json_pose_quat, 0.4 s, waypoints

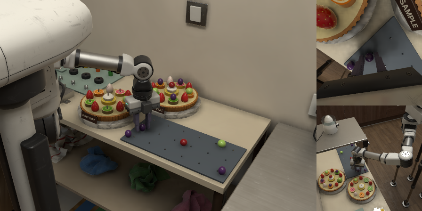R 708 40 25, 0 0 -100, 86 -51 0, 30. Base. Camera -147 -550 729, 73 45 -51, 54 -84 3
{"arm": {"position": [0.708, 0.040, 0.025], "rotation": [0.003, 0.868, 0.497, 0.000], "gripper": 0.030}, "base": [0.000, 0.000, 0.000]}

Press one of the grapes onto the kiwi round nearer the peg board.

{"arm": {"rotation": [0.002, 0.869, 0.495, 0.000], "gripper": 0.010}}
